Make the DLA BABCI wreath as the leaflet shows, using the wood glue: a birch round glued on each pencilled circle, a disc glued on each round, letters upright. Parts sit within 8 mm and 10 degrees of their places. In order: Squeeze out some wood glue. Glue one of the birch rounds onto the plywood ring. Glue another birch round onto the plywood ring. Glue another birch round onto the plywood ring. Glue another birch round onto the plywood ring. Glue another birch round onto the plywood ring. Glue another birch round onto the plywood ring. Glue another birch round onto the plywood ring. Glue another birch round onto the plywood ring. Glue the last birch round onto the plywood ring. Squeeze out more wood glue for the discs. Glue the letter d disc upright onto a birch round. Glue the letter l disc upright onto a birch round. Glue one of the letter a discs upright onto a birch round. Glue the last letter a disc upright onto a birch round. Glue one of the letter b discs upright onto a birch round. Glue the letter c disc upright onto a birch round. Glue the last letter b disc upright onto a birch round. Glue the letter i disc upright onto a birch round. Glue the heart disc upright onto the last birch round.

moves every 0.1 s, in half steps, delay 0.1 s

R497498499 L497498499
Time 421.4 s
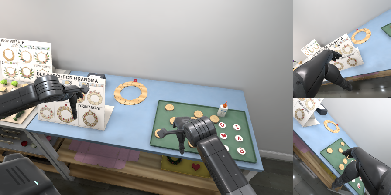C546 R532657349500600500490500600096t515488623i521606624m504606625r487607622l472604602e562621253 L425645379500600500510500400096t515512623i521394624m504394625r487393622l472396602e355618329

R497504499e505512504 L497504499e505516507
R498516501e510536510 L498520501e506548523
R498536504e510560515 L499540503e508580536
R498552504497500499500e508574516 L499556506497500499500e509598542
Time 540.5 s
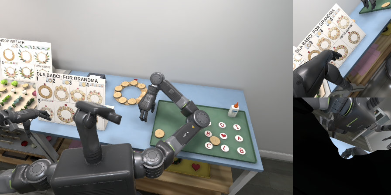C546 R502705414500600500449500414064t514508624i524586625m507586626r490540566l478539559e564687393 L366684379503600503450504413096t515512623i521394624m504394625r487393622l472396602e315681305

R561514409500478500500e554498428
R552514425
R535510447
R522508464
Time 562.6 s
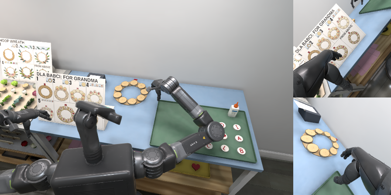C546 R515693448491598517475482595073t515503624i524591626m507591626r490540566l478539560e579687372 L366684379503600503450504413096t515512623i521394624m504394625r487393622l472396602e315681305

R630474418517560515500e537458318
R632474417519562514500e515462318
R633474418521562518500e495474323
R632478421522562519500e479484336
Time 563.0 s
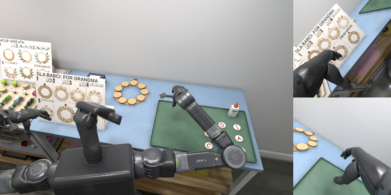C546 R544688431491593535523468592073t515503624i524591626m507591626r490540566l478539560e588678329 L366684379503600503450504413096t515512623i521394624m504394625r487393622l472396602e315681305

R637482425524562523500e467496351
R639490431527562528500e460508369
R644496440533564534500e458524389
R644502447538564538500e463538415
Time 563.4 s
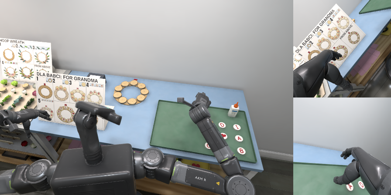C546 R571684418494584554563462567073t515503624i524591625m507591626r490540566l478539560e581680302 L366684379503600504450504413096t515512623i521394624m504394625r487393622l472396602e315681305

R643510457545562540500e470550441
R638516464548560543500e479560463
R632522473551556543500e488566489
R621524482550552542500e496568505
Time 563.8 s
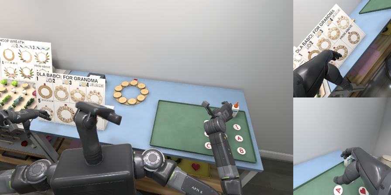C546 R595685412499567575590468530073t515503624i524591625m507591626r490540566l478539560e577687294 L366684379503600504450504413096t515512623i521394624m504394625r487393622l472396602e315681305

R606524488545546538500e501560516
R587520492537538533500e503554519
R565514494529530524500e504542521
R543508497520520516500e503526517
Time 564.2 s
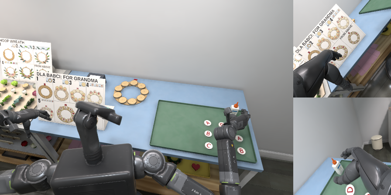C546 R617689410510542590599491494073t515503624i524591625m507591626r490540566l478539560e576699295 L366684379503600504450504413096t515512623i521394624m504394625r487393622l472396602e315681305

R523502499513512509500
R510500501
hold
hold
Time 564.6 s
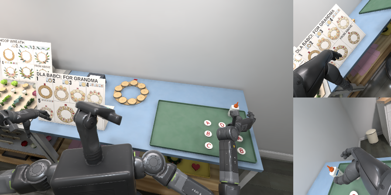C546 R624690409515534593599500484073t515503624i524591625m507591626r490540566l478539560e576703297 L366684379503600504450504413096t515512623i521394624m504394625r487393622l472396602e315681305

hold
hold
hold
R497498502
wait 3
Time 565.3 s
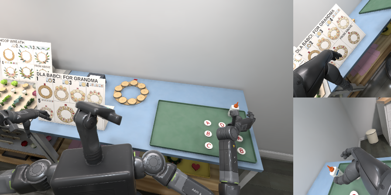C546 R624690409515534593599500484073t515503624i524591625m507591626r490540566l478539560e577703298 L366684379503600504450504413096t515512623i521394624m504394625r487393622l472396602e315681305

hold
Rt500498500i499502500m500501500r500499501
Rt500494500i499507500m499505500r500498512l501498505
Rt500489500i498510500m498510500r498509538l501500525
Rt500488499i498509500m498513500r496542553l497524545
Rt500492498i498508498m498510499r496567539l492559538
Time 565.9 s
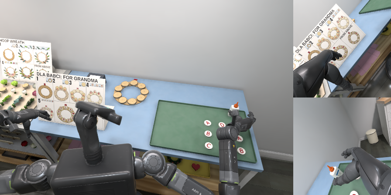C546 R624690409515534593599500484095t515492624i522602625m505601626r488550607l479541588e577703298 L366684379503600504450504413096t515512623i521394624m504394625r487393622l472396602e315681305

Ri499504499r498550515l493562515
Rr502523500l496536497
Rt500499500m500501500r502510498l500514494
Rr501507499l500506497
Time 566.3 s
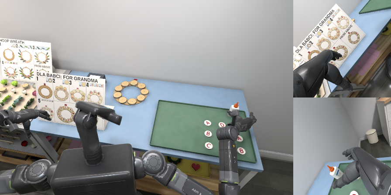C546 R624690409515534593599500484096t515488623i521605624m504606625r487601623l472599605e577703298 L366684379503600504450504413096t515512623i521394624m504394625r487393622l472396602e315681305

hold
hold
R500508512t500504501i500493501m500495500r500496500l500497502
R503520519t500510501i500487501m500489500r500490500l500493504
R504534533t500512501i500486500m500487500r500489500l501491504
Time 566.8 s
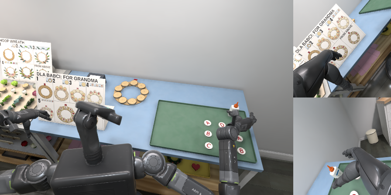C546 R624691411515534593599500484096t515490624i521601625m504603625r488604622l472603603e577703299 L366684379503600504450504413096t515512623i521394624m504394625r487393622l472396602e315681305

R507542538t500513500i500488500m500487500r500489500l501491504
R507542545t500512500i500495500m500488500r500489500l500492503
R507538548t500505500i500495500m500495500r500491500l500492502
R508532550t500502500i500499500m500500501r500495500
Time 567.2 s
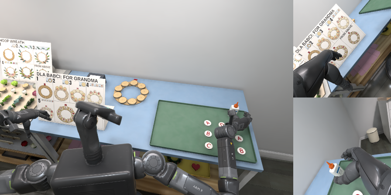C546 R625698417515534593599500484068t515505624i521587625m504588625r488591622l472592608e579704303 L366684379503600504450504413096t515512623i521394624m504394625r487393622l472396602e315681305

R508526550t500506500i500496500m500499500r500498500
R508520542t500502500i500499500m500497500r500499500
R505512530t500503500i500497500m500498500r500495500l500496500
R502506515t500507500i500495500m500497500r500493500l500494500
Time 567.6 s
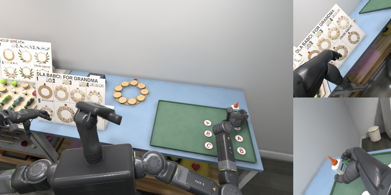C546 R626704426515534593599500484060t515510624i521584625m504586625r488586622l473587609e582704310 L366684379503600504450504413096t515512623i521394624m504394625r487393622l472396602e315681305

R499500506t500504500m500495500r500496500
Rt500504500i500495500m500495500r500495500l500494500
Rt500504500i500495500m500495500r500495500l500494500
Ri500495500m500495500r500495500l500494500
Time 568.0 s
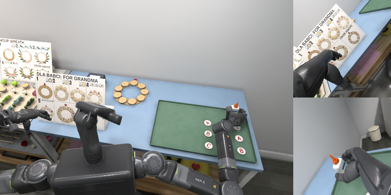C546 R627705428515534593599500484051t515514624i521579625m504581625r488579622l473580609e583703312 L366684379503600504450504413096t515512623i521394624m504394625r487393622l472396602e315681305

Rt500504500i500495500m500495500r500495500l500494500
Rt500504500i500495500m500495500r500495500l500494500
Rt500504500i500495500m500495500r500495500l500495500
Rt500499500i500501500m500495500r500499500l500495500
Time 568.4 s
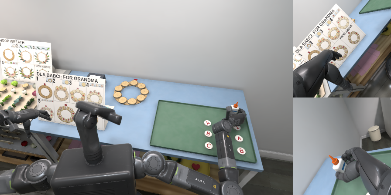C546 R627705428515534593599500484041t515518625i521573625m504575625r488573622l472572609e583703312 L366684379503600504450504413096t515512623i521394624m504394625r487393622l472396602e315681305

Rm500495500l500495500
Rt500504500i500498500m500500499r500499499l500500501
Rt500511498i500494499m500500499l500502500
Rt501515498i500492499m500499499r500498500
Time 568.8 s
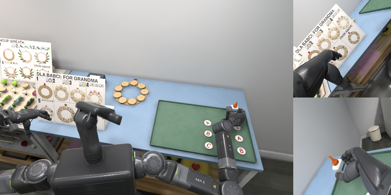C546 R627705428515534593599500484041t515517625i521573625m504571626r488572622l472566609e583703312 L366684379503600504450504413096t515512623i521394624m504394625r487393622l472396602e315681305

R500498500m500497500r500499500
Rm500496499r500498500
hold
Rt500512498
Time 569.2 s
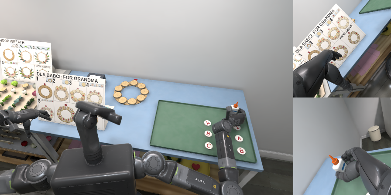C546 R627705428515534593599500484038t516519625i521572626m504572625r488572622l472569609e583703312 L366684379503600504450504413096t515512623i521394624m504394625r487393622l472396602e315681305

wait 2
R498482501
R498464501
R498434501
R497418499
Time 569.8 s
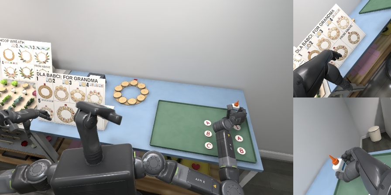C546 R627699429515534593599500484038t515519625i521572626m504572625r488572622l472569609e583702313 L366684379502600503450504413096t515512623i521394624m504394625r487393622l472396602e315681305

R489408502499496498500e508488516
R474410507497486492500
R440424517494468483500
R408442527490450473500
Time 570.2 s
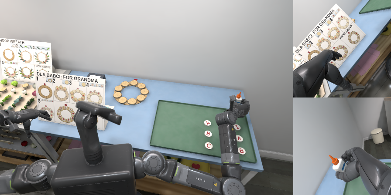C546 R624684429511535593599497489038t515519625i521572626m504572625r488572622l472569609e584700315 L366684379502600503450504413096t515512623i521394624m504394625r487393622l472396602e315681305

R380462535489434467500
R366476540486426464500e500478488
R359484542487420461500e503474501
R355484544486420459500e509468518
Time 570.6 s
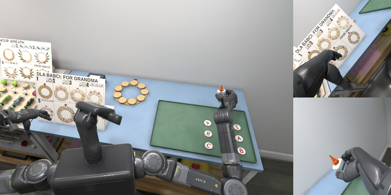C546 R599678436479544588591476533038t515519625i521572626m504572625r488572622l472569609e584696313 L366684379503600504450504413096t515512623i521394624m504394625r487393622l472396602e315681305

R356484546486420459500e514468541
R352480551488420458500e517472565
R355484551492420453500e517476586
R355486551498422449500e513480603
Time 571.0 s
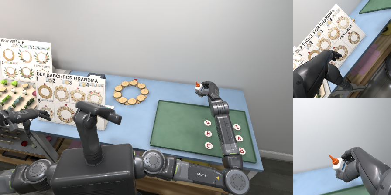C546 R567676445451563561545459579038t515519625i521572626m504572625r488572622l472569609e587689325 L366684379502600503450504413096t515512623i521394624m504394625r487393622l472396602e315681305

R363484549507424444500
R372486545516428440500
R391490541530434439500
R403492538541438438500
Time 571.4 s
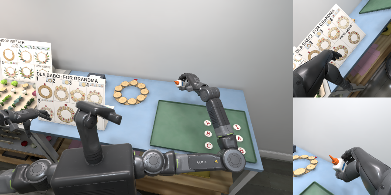C546 R544674452452576544492446584038t515519625i521572626m504572625r488572622l472569609e588686340 L366684379502600503450504413096t515512623i521394624m504394625r487393622l472396602e315681305

R422494533550444440500
R434494530556448443500
R444496528560450445500
R446498527563450446500t499512498m500497500r500497499
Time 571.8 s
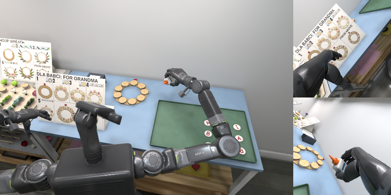C546 R528673460465574557437436545038t516519625i521572626m504572625r488572622l472569609e585682356 L366684379503600503450504413096t515512623i521394624m504394625r487393622l472396602e315681305

R448500526563452446500
R448500526565452445500
R449498528565452445500
R450498529563450446500e474490564
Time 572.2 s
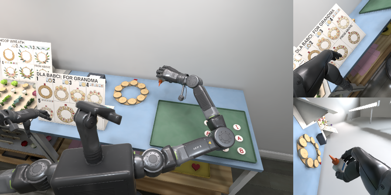C546 R519673465467560573413451501038t516519625i521572626m504572626r487571622l472569609e583681363 L366684379503600503450504413096t515512623i521394624m504394625r487393622l472396602e315681305

R450498529563450446500e471488563
R450500529563452446500
R448504530563452446500
R447508531558456449500
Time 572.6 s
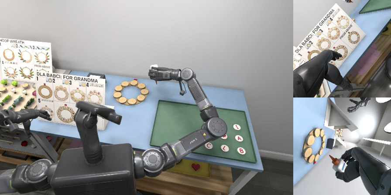C546 R509673471459540582409493458038t516519625i521572626m504572626r487571622l472569609e578679375 L366684379503600503450504413096t515512623i521394624m504394625r487393622l472396602e315681305

R441528530549462457500
R437548531536472468500
R435566529523482481500
R439572524512492490500e475516532
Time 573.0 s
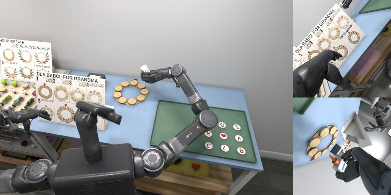C546 R496679477448527581425531442038t516519625i521572626m504572626r487571622l472569609e570680387 L366684379503600503450504413096t515512623i521394624m504394625r487393622l472396602e315681305

R445572521e478518526
R451564517502500499500e481518522
R463550512
R475534506
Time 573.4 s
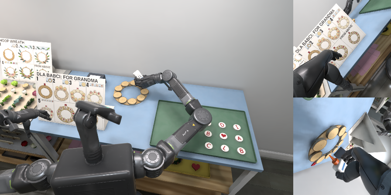C546 R485694482447525581427535441038t516519625i521572626m504572626r487571622l472569609e565684393 L366684379503600503450504413096t515512623i521394624m504394625r487393622l472396602e315681305

R489516502t498512498m501497499r501498500
R497504499
hold
hold
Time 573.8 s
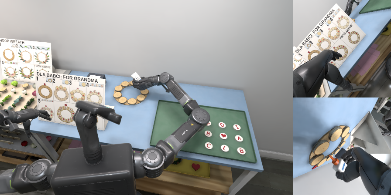C546 R483697483447525581427535441038t515519625i521572626m505572626r488572622l472569609e564685393 L366684379503600503450504413096t515512623i521394624m504394625r487393622l472396602e315681305

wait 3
R502496496
hold
R502496496
hold
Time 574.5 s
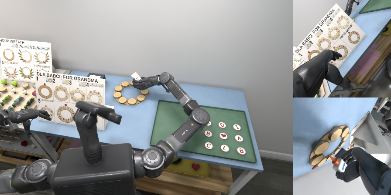C546 R484697482447525581427535441038t515519625i521572626m505572626r488572622l472569609e564685393 L366684379503600503450504413096t515512623i521394624m504394625r487393622l472396602e315681305

hold
R501514497
R500528500
R500536500t500512498r500497499
R502526499
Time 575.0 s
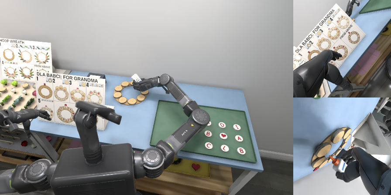C546 R484700482447525581427535441038t515519625i521572626m505572626r488572622l472569609e564687393 L366684379503600503450504413096t515512623i521394624m504394625r487393622l472396602e315681305

R501518497
R502506499
R499492506
R495478515
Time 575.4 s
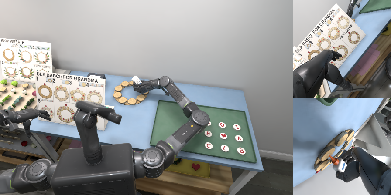C546 R484704483447525581427535441038t515519625i521572626m505572626r488572622l472569609e564689393 L366684379503600503450504413096t515512623i521394624m504394625r487393622l472396602e315681305

R487472532e470484531
R482478549e456484542
R477492562
R479506561
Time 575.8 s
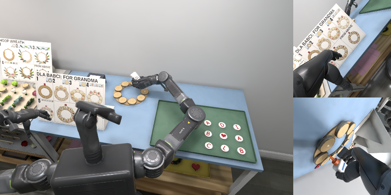C546 R481700490447525581427535441038t515519625i521572626m505572626r488572622l472569609e560687398 L366684379503600503450504413096t515512623i521394624m504394625r487393622l472396602e315681305

R485514540
R494516520502500499500e475522516
R499514506
hold
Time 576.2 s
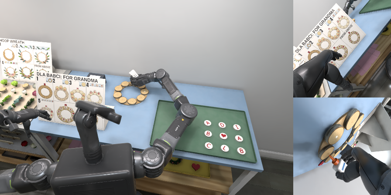C546 R478703498447525581427535441038t515519625i521572626m505572626r488572622l472569609e551690404 L366684379503600503450504413096t515512623i521394624m504394625r487393622l472396602e315681305

R495492503
R485478507
R466472517
R452478525
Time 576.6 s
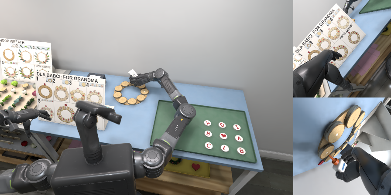C546 R476702499447525581427535441038t515519625i521572626m505572626r488572622l472569609e549689405 L366684379503600503450504413096t515512623i521394624m504394625r487393622l472396602e315681305

R442490532t501512498m499497499
R445504533
R462514522
R480518510
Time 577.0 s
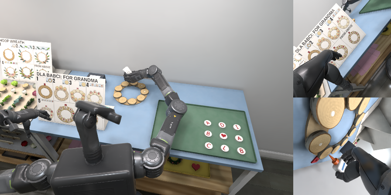C546 R465701505447525581427535441038t516519625i521572626m504572625r488571622l472569609e538688411 L366685379503600503450504413096t515512623i521394624m504394625r487393622l472396602e315681305

R497516502
R499508498
R495492496e497490502
R484478494
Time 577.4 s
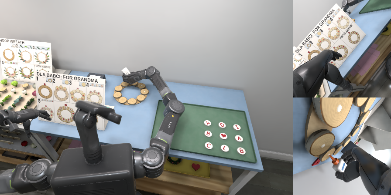C546 R463704506447525581427535441038t516519625i521572626m504572625r488571621l472569609e535689412 L366684379503600503450504413096t515512623i521394624m504394625r487393622l472396602e315681305

R464470492
R445478488
R435492487t499512498m501497499
R438504485
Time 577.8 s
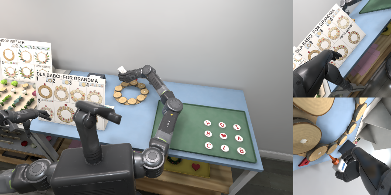C546 R454700504447525581427535441038t516519625i521572626m504572625r488571621l472569609e532687413 L366684379503600503450504413096t515512623i521394624m504394625r487393622l472396602e315681305

R458514489
R479518492
R495516496e497504502
hold
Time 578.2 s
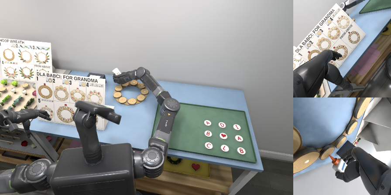C546 R448703503447525581427535441038t516519625i521572626m504572625r488571621l472569609e530688414 L366684379503600503450504413096t515512623i521394624m504394625r487393622l472396602e315681305

R497490492
R490478485
R478472469
R467476455
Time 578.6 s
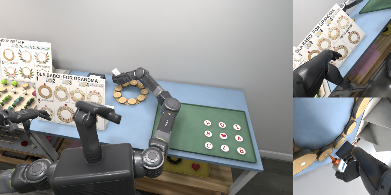C546 R446702501447525581427535441038t516519625i521572626m504572625r488571621l472569609e531687414 L366684379503600503450504413096t515512623i521394624m504394625r487393622l472396602e315681305

R459492446
R460504447
R472516463
R484518479e505502497
